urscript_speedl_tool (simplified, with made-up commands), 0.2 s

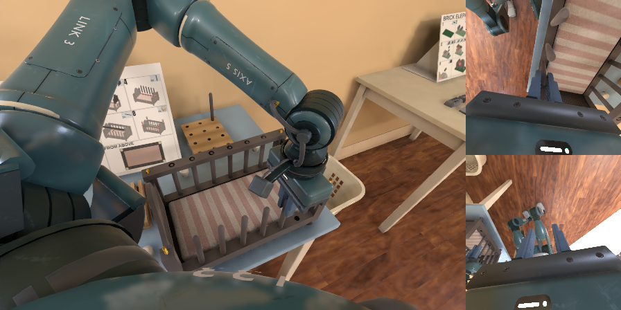R 488 212 34, -19 97 -16, 64 0 -77, 35. L 106 373 230, 1 100 1, -40 0 91, 11. Base. Head 36 45. Camera 512, 0 71 71, 100 0 0

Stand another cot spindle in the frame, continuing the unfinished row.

right: speedl(in_tool([0.000, 0.000, 0.000, 0.00, 0.00, 0.00]), a=5)
right: rq_move(175)
left: speedl(in_tool([0.000, 0.000, 0.000, 0.00, 0.00, 0.00]), a=5)
left: rq_move(195)
set_base([0.000, 0.000, 0.00])
set_head([0.00, 0.00])
